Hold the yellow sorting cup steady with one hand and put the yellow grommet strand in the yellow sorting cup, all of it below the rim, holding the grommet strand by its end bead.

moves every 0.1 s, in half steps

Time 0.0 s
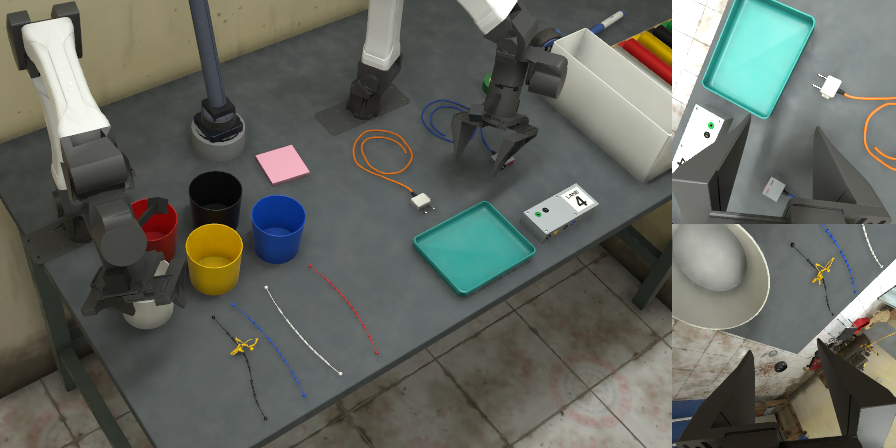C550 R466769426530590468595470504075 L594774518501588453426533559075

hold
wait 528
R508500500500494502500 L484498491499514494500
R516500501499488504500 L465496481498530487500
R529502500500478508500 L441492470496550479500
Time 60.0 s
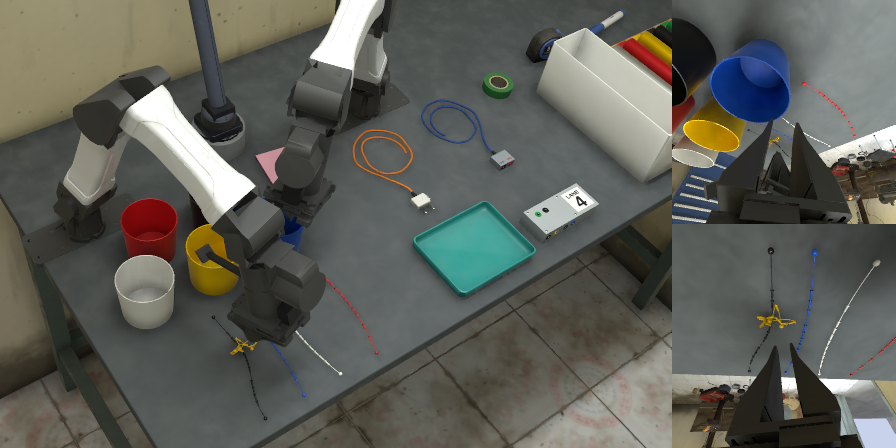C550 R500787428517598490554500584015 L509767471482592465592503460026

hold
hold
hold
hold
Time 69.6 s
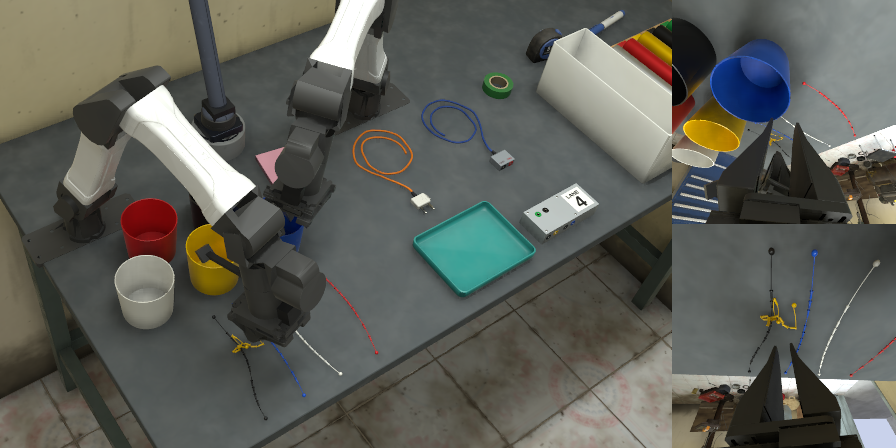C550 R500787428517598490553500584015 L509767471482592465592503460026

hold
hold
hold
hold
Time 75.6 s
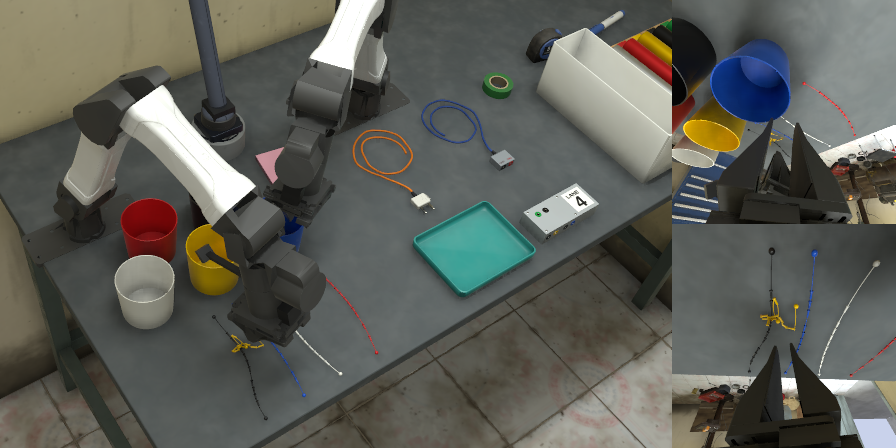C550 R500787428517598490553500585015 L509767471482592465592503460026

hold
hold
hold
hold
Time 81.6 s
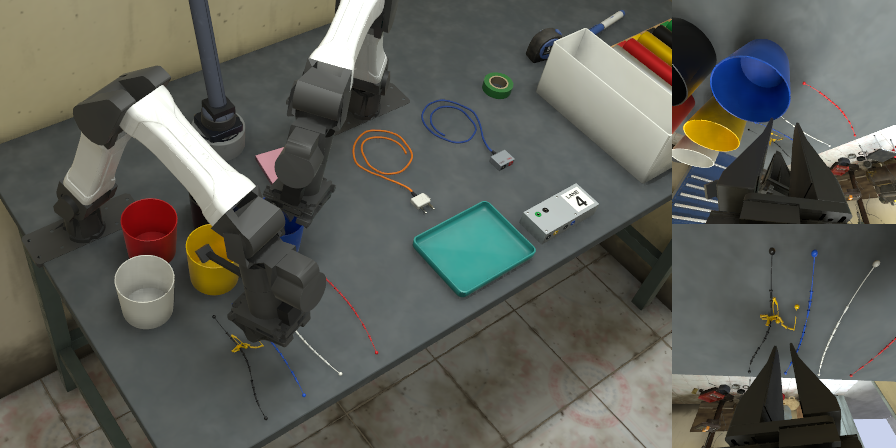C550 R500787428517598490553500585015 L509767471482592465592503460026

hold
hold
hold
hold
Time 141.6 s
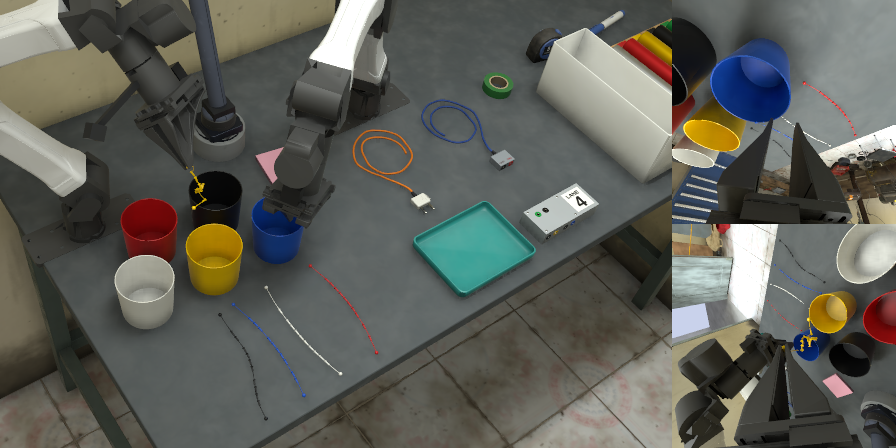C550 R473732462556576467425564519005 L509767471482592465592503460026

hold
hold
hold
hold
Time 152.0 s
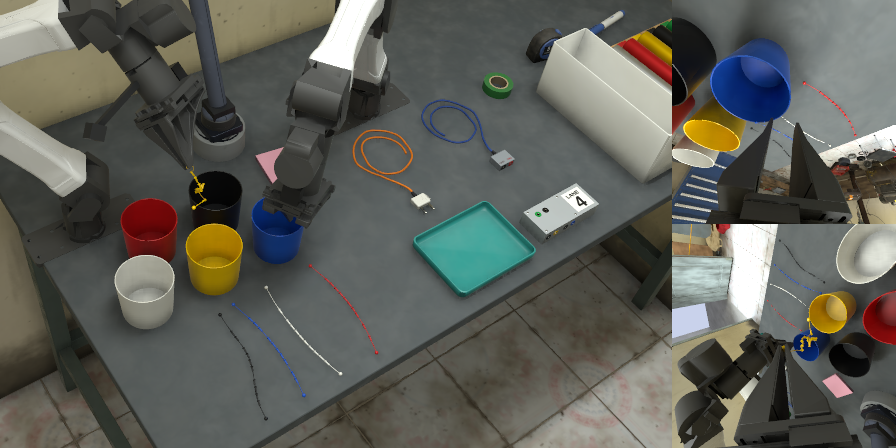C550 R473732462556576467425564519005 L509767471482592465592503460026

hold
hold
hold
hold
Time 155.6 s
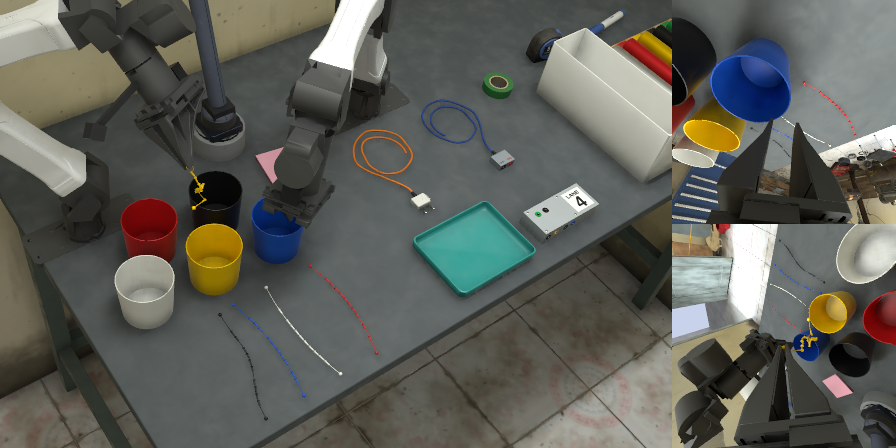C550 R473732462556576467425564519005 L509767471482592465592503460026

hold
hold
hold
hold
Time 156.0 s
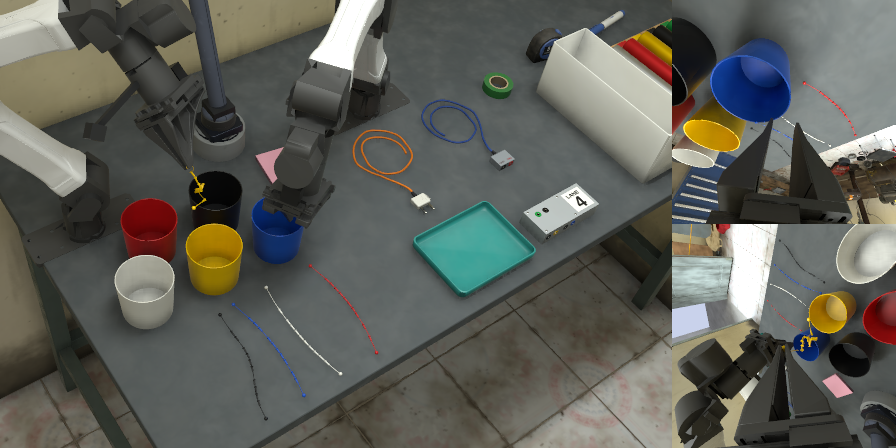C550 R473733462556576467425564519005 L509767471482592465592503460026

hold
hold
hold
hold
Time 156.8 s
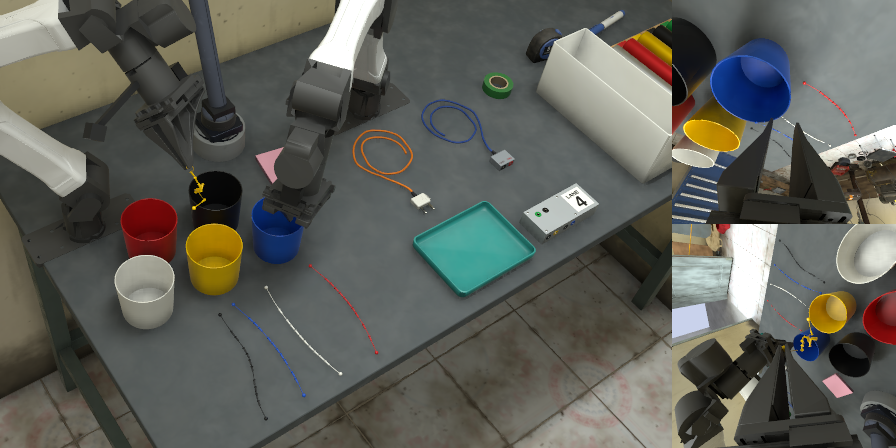C550 R473733462556576467425564519005 L509767471482592465592503460026

hold
hold
hold
hold
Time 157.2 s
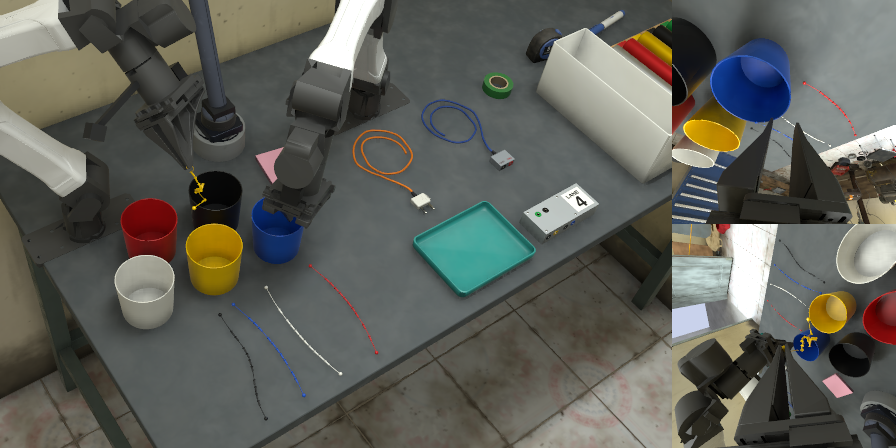C550 R473733462556576467425564519005 L509767471482592465592503460026

hold
hold
hold
hold
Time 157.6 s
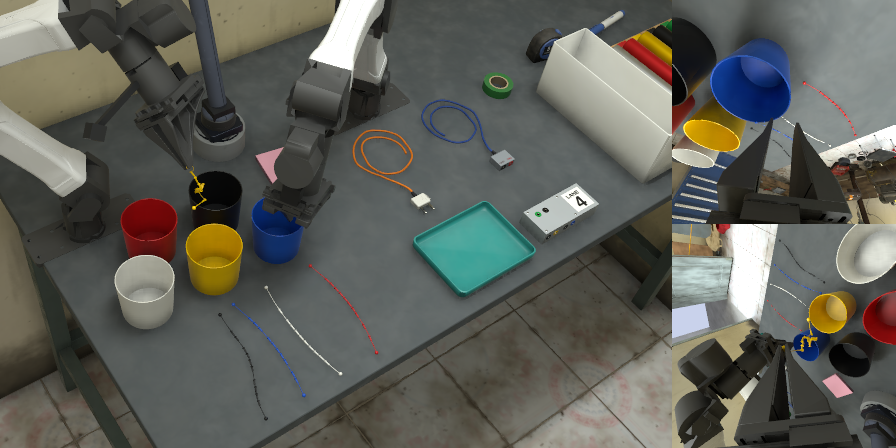C550 R473733462556576467425564519005 L509767471482592465592503460026

hold
hold
hold
hold
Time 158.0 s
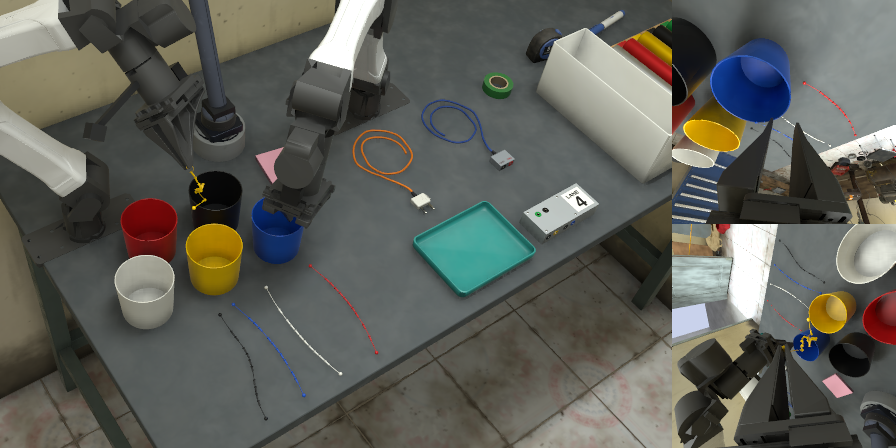C550 R473733462556576467425564519005 L509767471482592465592503460026

hold
hold
hold
hold
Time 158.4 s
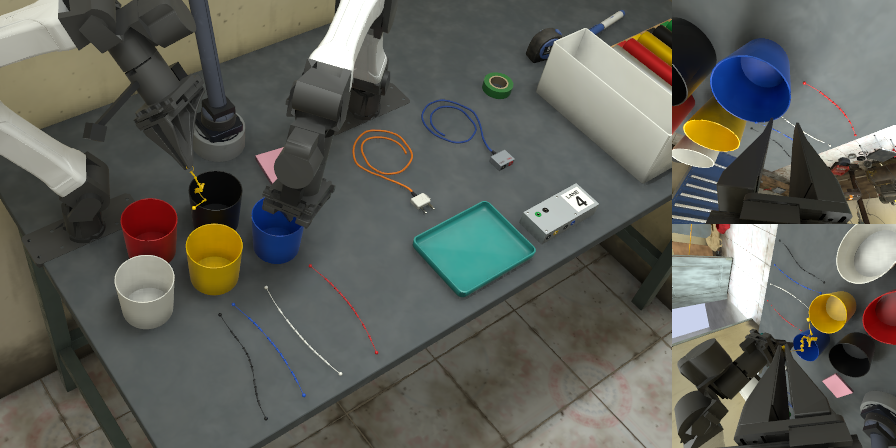C550 R473733462556576467425564519005 L509767471482592465592503460026

hold
hold
hold
hold
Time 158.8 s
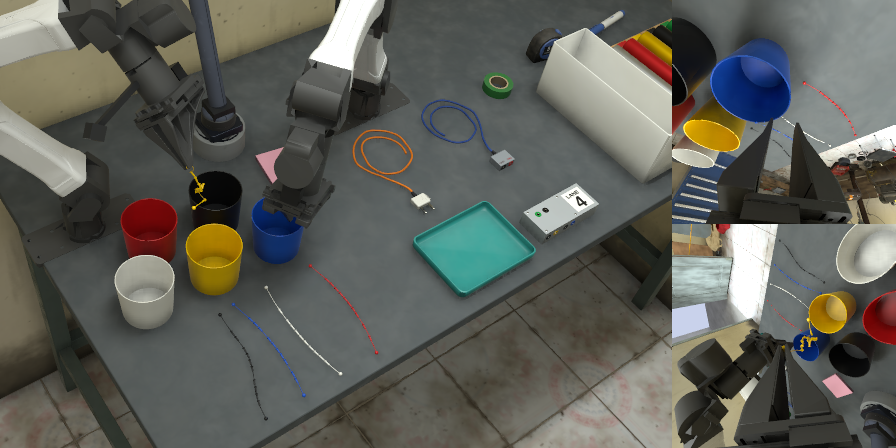C550 R473733462556576467425564519005 L509767471482592465592503460026

hold
hold
hold
hold
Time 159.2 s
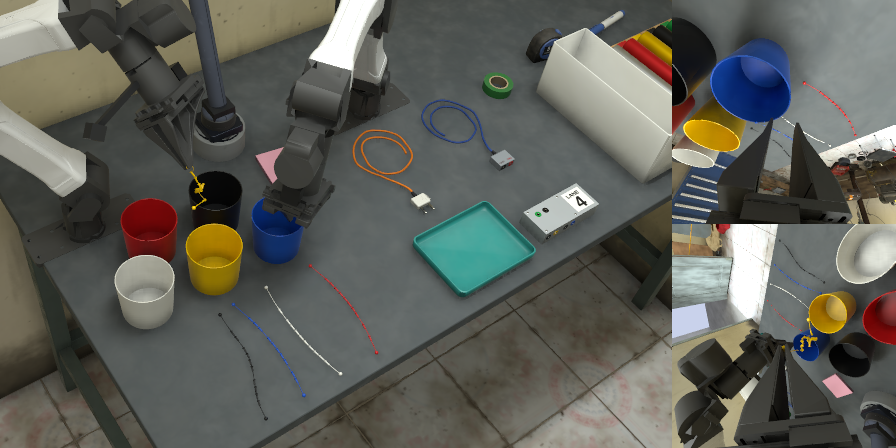C550 R473733462556576467425564519005 L509767471482592465592503460026

hold
hold
hold
hold
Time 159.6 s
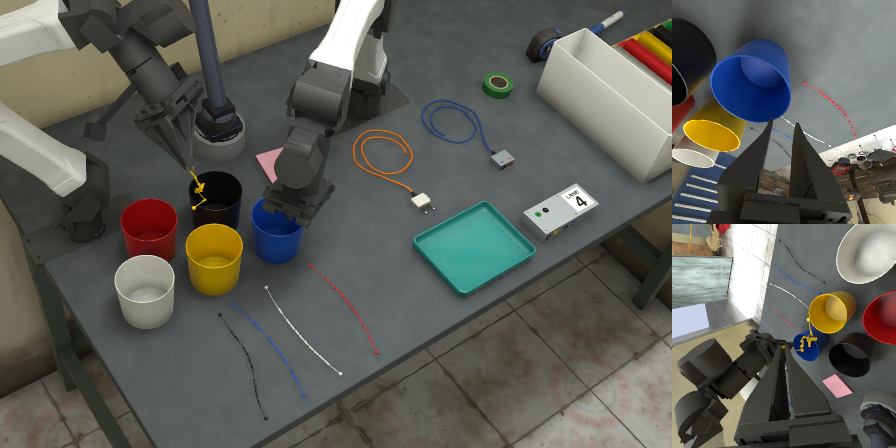C550 R473733462556576467425564519005 L509767471482592465592503460026

hold
L487498491498500500500
L473496482498498502500
L455494469495496505500
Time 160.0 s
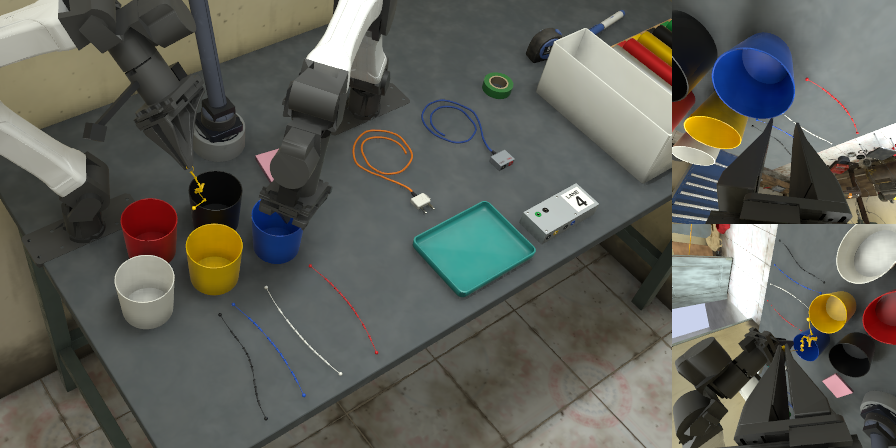C550 R473733462556576467425564519005 L506766469482592464592503461026

L439494459493496507500
L427494457493496507500
L421496457493496507500
L422498462493496507500
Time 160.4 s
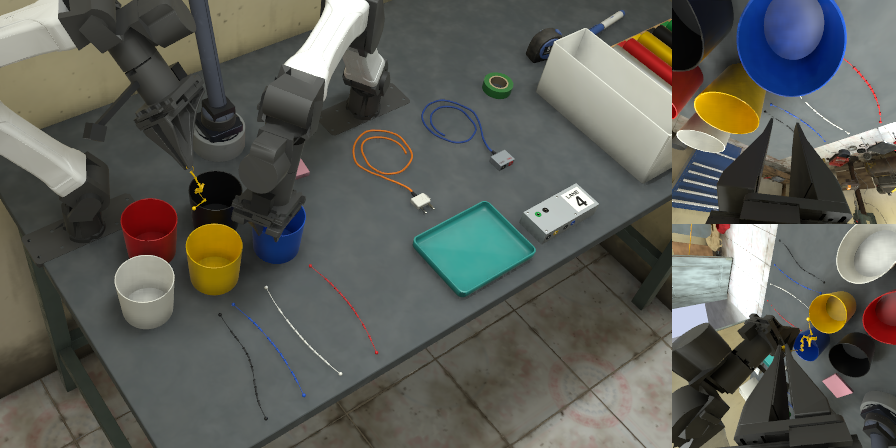C550 R473733462556576467425564519005 L494765462479589459593505463026

L431500470495496505500
L445502479497496504500
L460502486498498502500
L475502491
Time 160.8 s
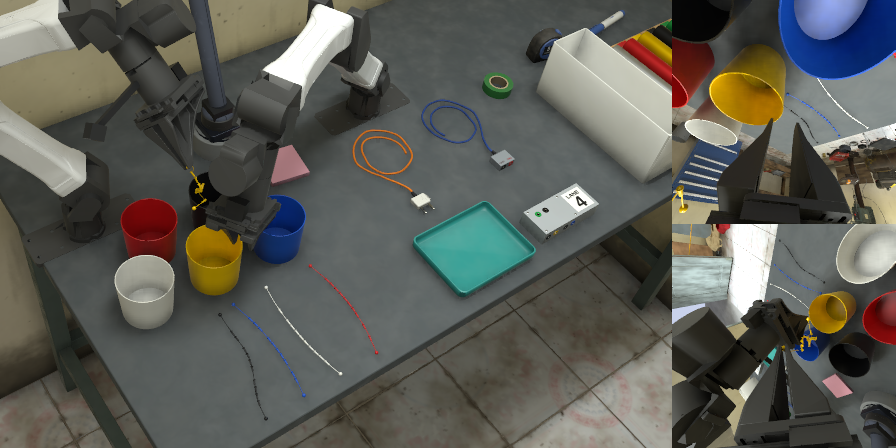C550 R473733462556576467425564519005 L486765458478587456593506464026

hold
hold
L498504502
hold
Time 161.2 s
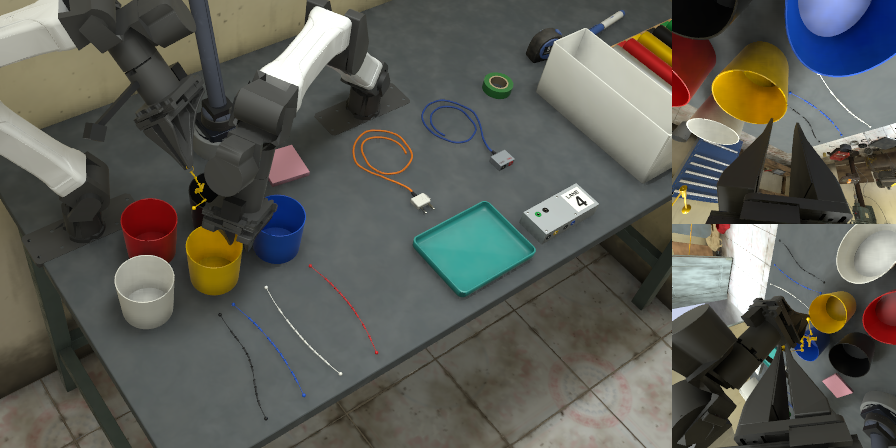C550 R473733462556576467425564519005 L485765457477587456593506464026

hold
hold
hold
hold
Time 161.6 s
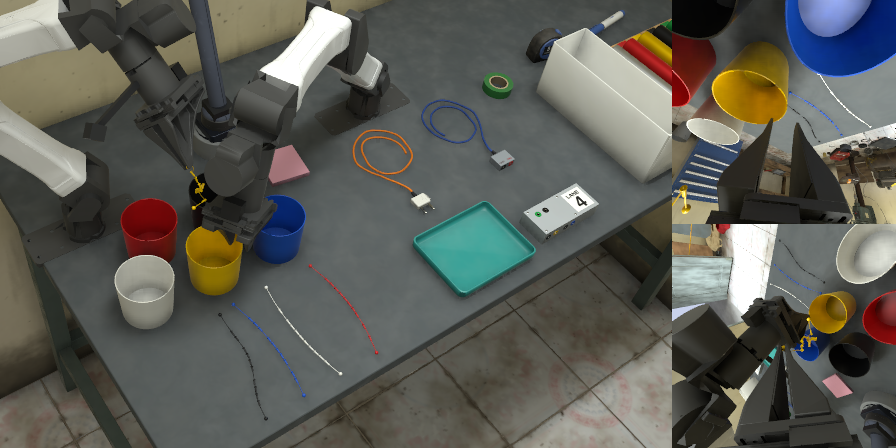C550 R473733462556576467425564519005 L485765457477587456593506464026

hold
hold
hold
hold
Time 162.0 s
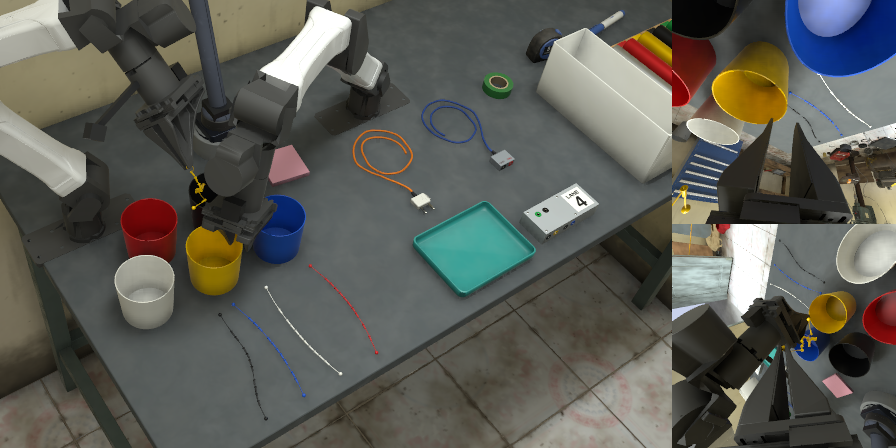C550 R473733462556576467425564519005 L485765457477587456593506464026

hold
hold
hold
hold
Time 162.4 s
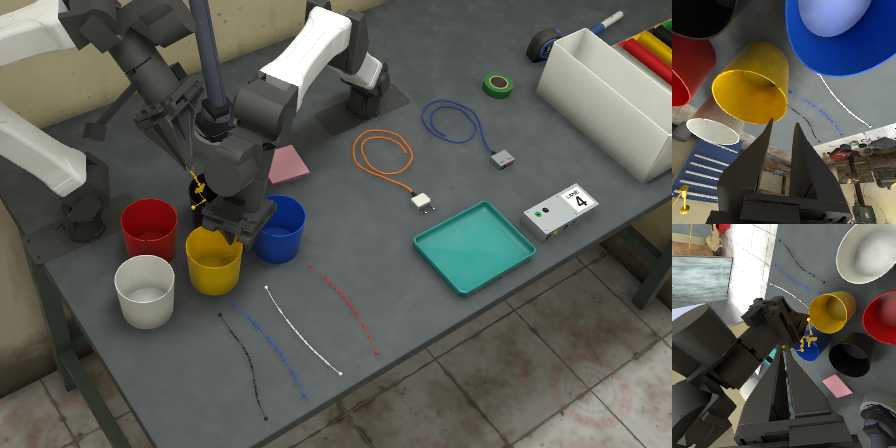C550 R473733462556576467425564519005 L485765457477587456593506464026

hold
hold
hold
hold
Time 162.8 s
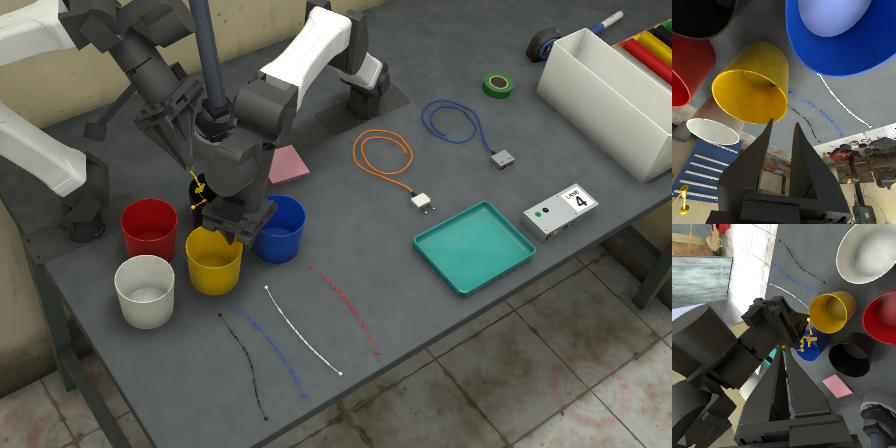C550 R473733462556576467425564519005 L485765457477587456593506464026

hold
R496500499498500500500
hold
hold
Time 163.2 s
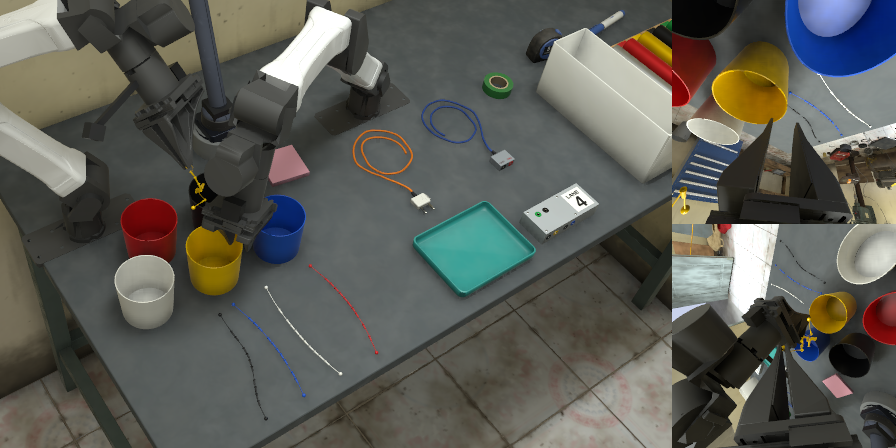C550 R473732462557575467426564518005 L485765457477587456593506464026

hold
hold
hold
hold
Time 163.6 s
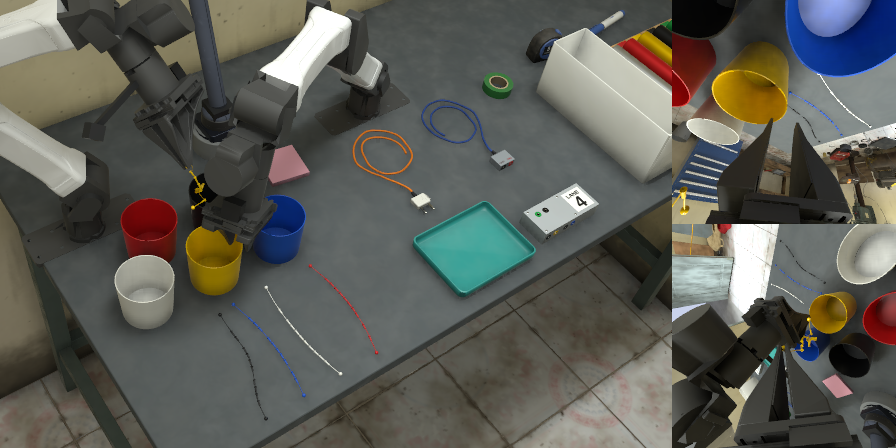C550 R473732462557575467426564518005 L485765457477587456593506464026

hold
hold
hold
hold
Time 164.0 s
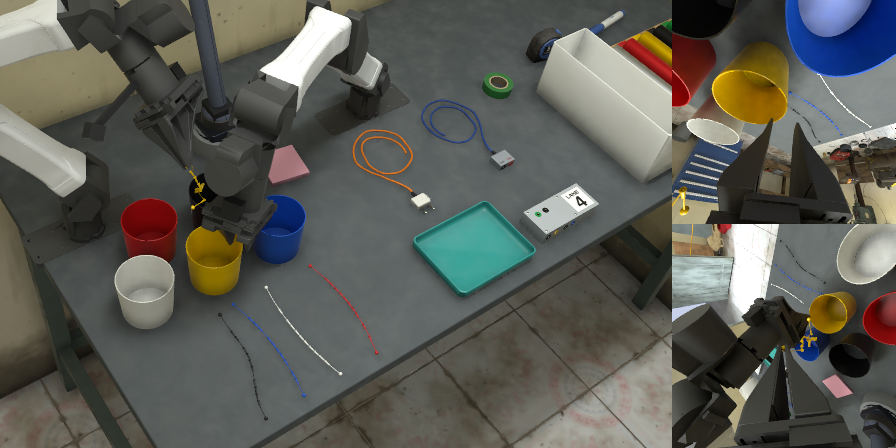C550 R473732462557575467426564518005 L485765457477587456593506464026

hold
hold
hold
hold
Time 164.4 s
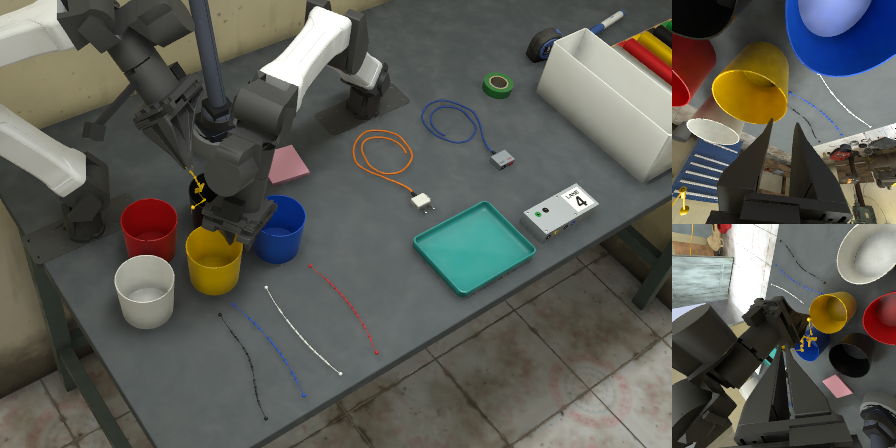C550 R473732462557575467426564518005 L485765457477587456593506464026

hold
hold
hold
hold
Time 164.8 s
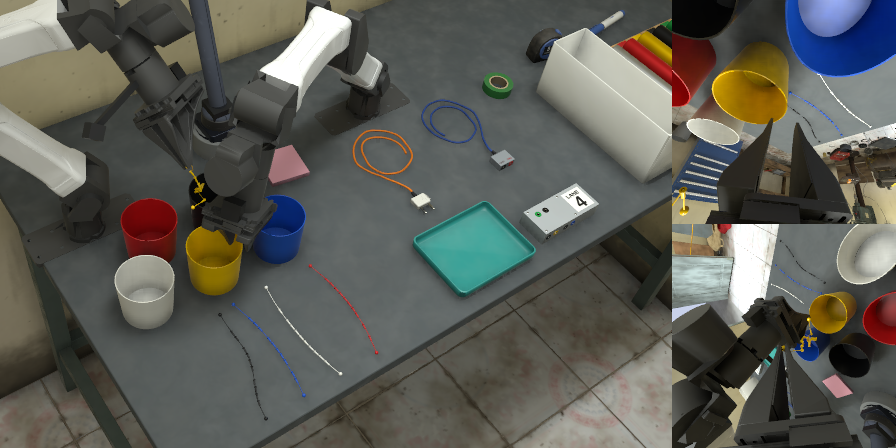C550 R473732462557575467426564518005 L485765457477587456593506464026

hold
hold
hold
hold
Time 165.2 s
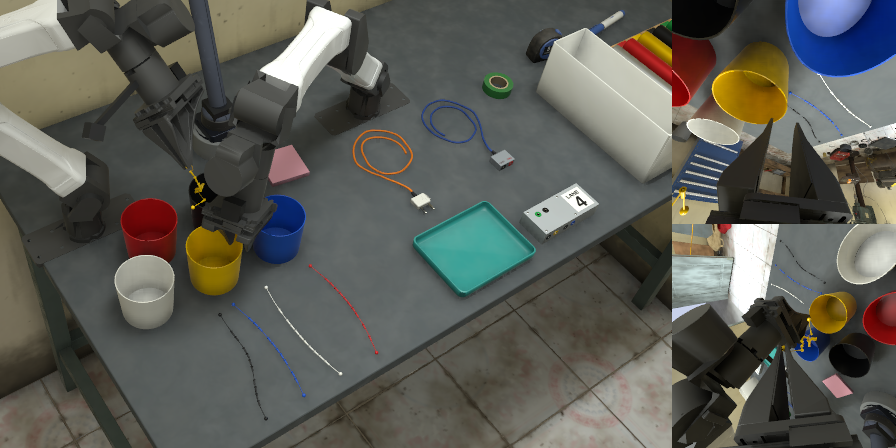C550 R473732462557575467426564518005 L485765457477587456593506464026

hold
hold
hold
hold
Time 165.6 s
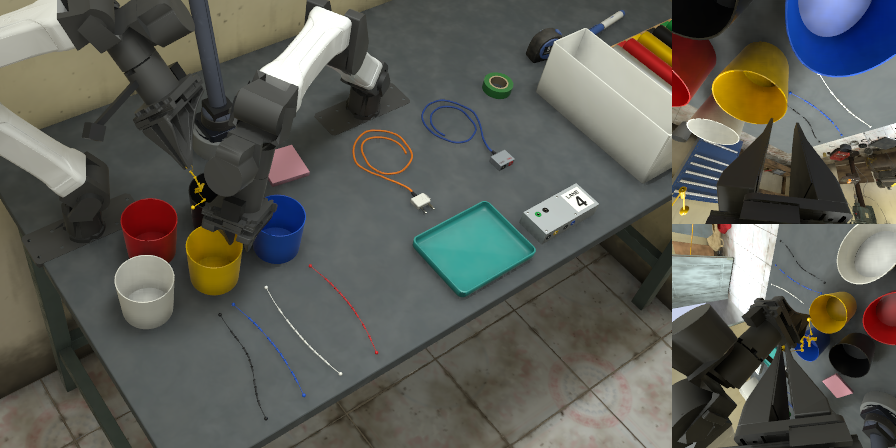C550 R473732462557575467426564518005 L485765457477587456593506464026

hold
hold
hold
hold
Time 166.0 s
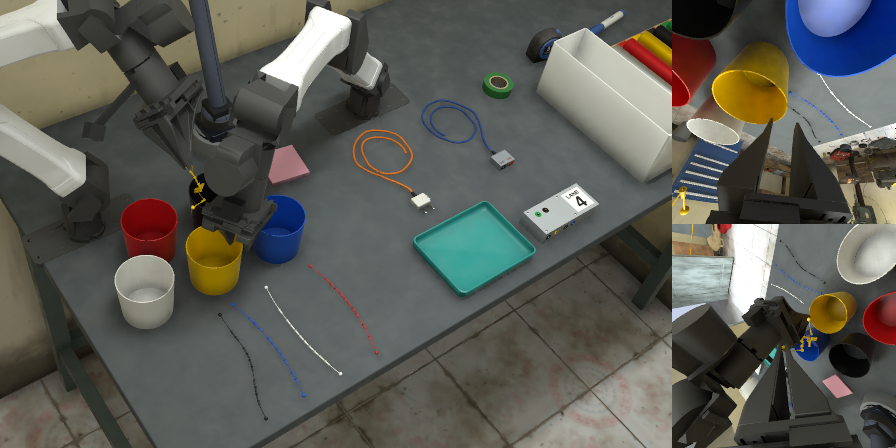C550 R473732462557575467426564518005 L485765457477587456593506464026

hold
hold
hold
hold
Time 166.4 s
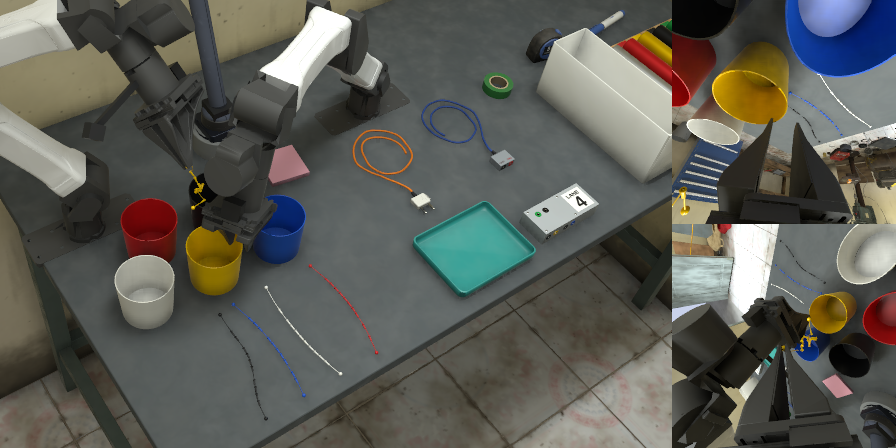C550 R473732462557575467426564518005 L485765457477587456593506464026

hold
hold
hold
hold
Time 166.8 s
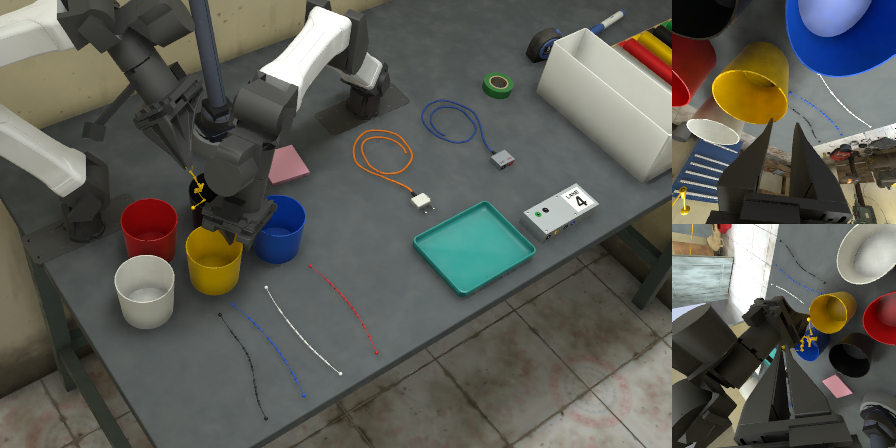C550 R473732462557575467426564518005 L485765457477587456593506464026

hold
hold
hold
hold
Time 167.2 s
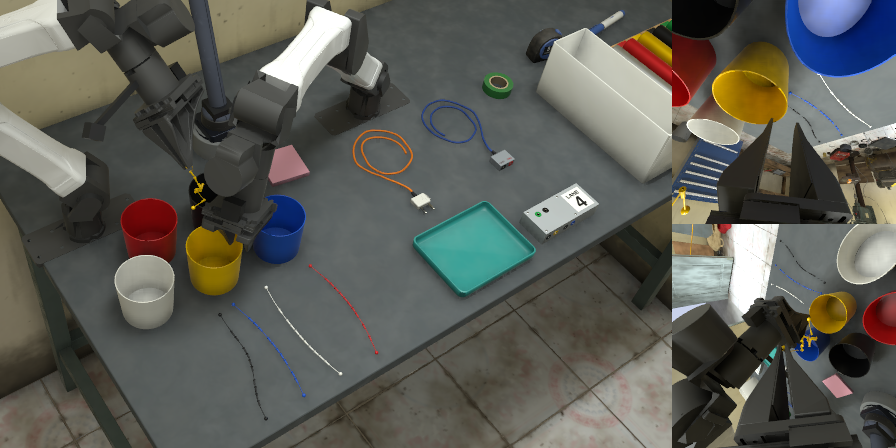C550 R473732462557575467426564518005 L485765457477587456593506464026

hold
hold
hold
hold
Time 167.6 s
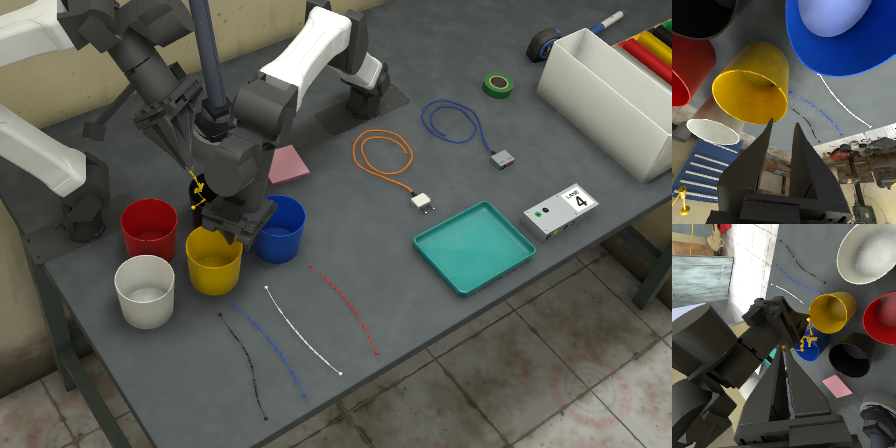C550 R473732462557575467426564518005 L485765457477587456593506464026

hold
hold
hold
hold
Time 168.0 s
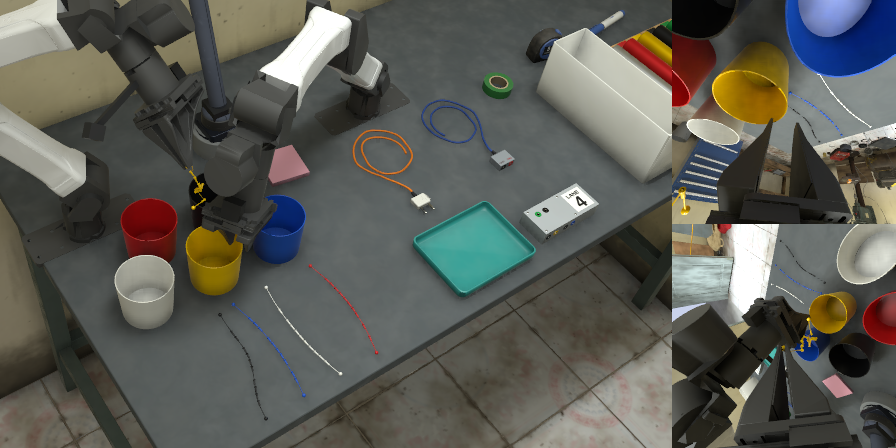C550 R473732462557575467426564518005 L485765457477587456593506464026

hold
hold
hold
hold
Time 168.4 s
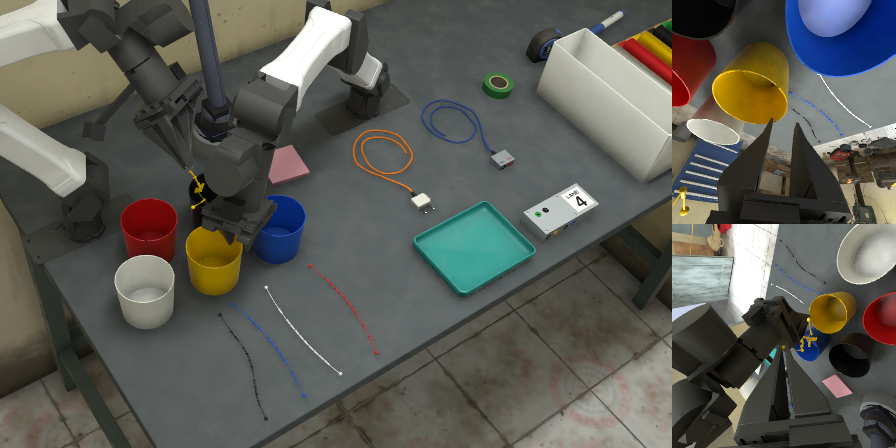C550 R473732462557575467426564518005 L485765457477587456593506464026

hold
hold
hold
hold
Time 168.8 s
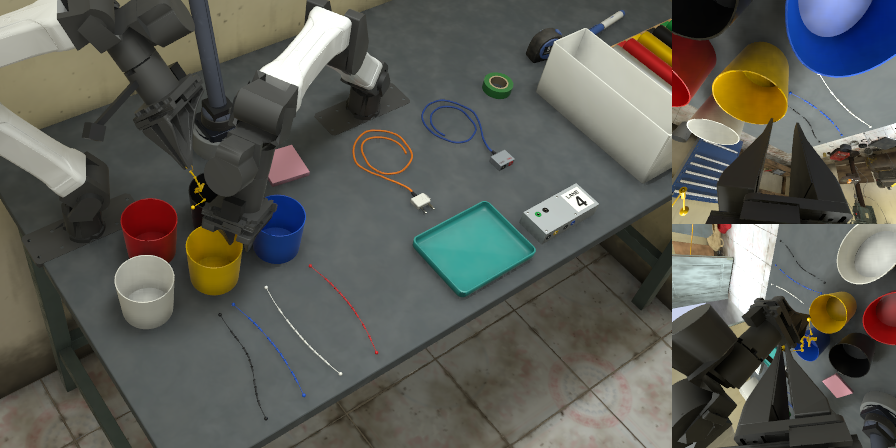C550 R473732462557575467426564518005 L485765457477587456593506464026

hold
hold
hold
hold
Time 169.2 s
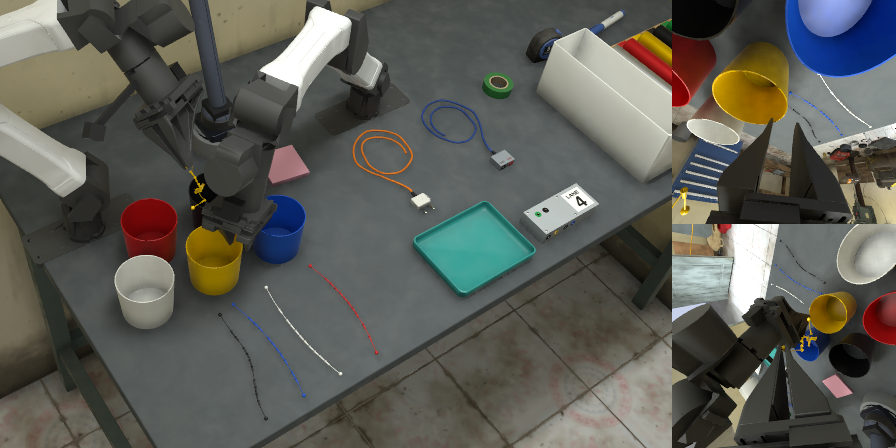C550 R473732462557575467426564518005 L485765457477587456593506464026

hold
hold
hold
hold
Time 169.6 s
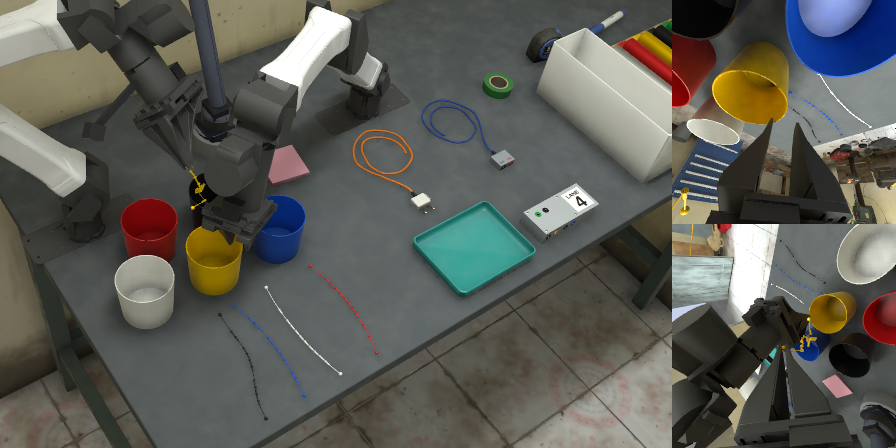C550 R473732462557575467426564518005 L485765457477587456593506464026

hold
hold
hold
hold
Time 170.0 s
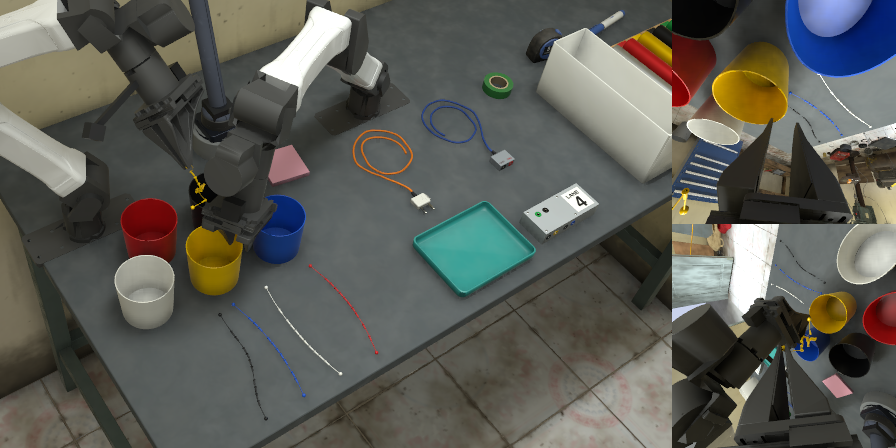C550 R473732462557575467426564518005 L485765457477587456593506464026

hold
hold
hold
hold
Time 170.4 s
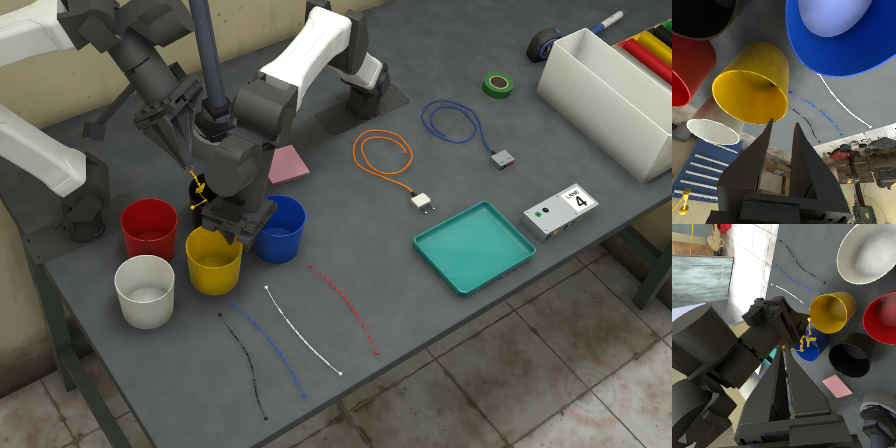C550 R473732462557575467425564518005 L485765457477587456593506464026

hold
hold
hold
hold
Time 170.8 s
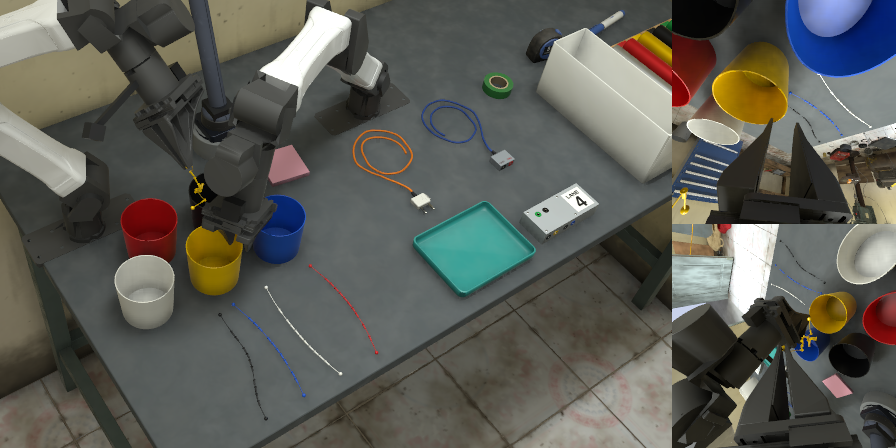C550 R473732462557575467425564518005 L485765457477587456593506464026

hold
hold
hold
hold
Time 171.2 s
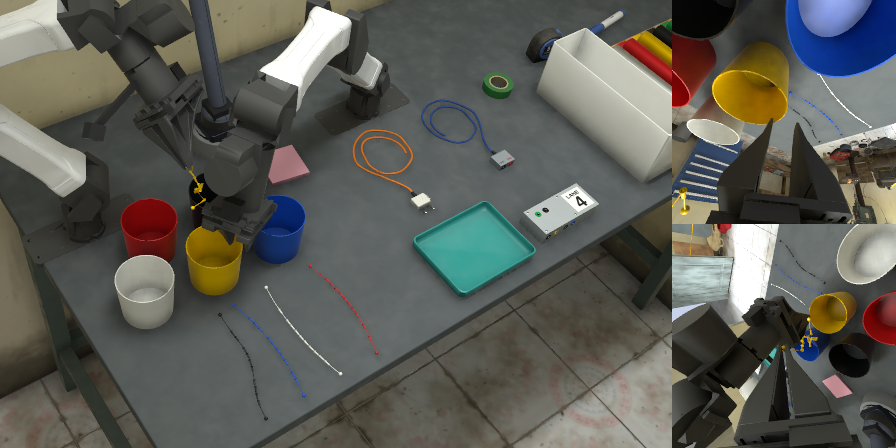C550 R473732462557575467425564518005 L485765457477587456593506464026

hold
hold
hold
hold
